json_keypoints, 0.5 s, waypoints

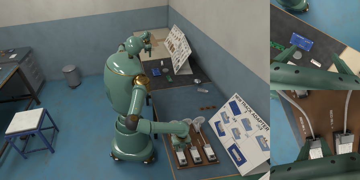R 175 -604 49, -1 -1 -100, 97 -23 0, 33. L 422 439 214, 0 -1 -100, 0 100 -1, 110. Base. Camera -226 -1116 1055, 22 75 -62, 93 -35 -10
{"right": {"points": [176.0, -602.6, 168.6, 149.7, -597.6, 48.7, 200.8, -609.6, 48.5]}, "left": {"points": [421.7, 439.3, 333.8, 421.7, 503.6, 213.4, 421.6, 373.6, 214.1]}, "base": [0.0, 0.0, 0.000]}

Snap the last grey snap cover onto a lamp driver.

{"right": {"points": [175.9, -602.3, 171.8, 155.6, -598.7, 52.0, 194.2, -607.8, 51.7]}, "left": {"points": [421.7, 439.2, 333.9, 421.7, 503.6, 213.6, 421.6, 373.6, 214.3]}, "base": [0.1, 0.2, 0.000]}
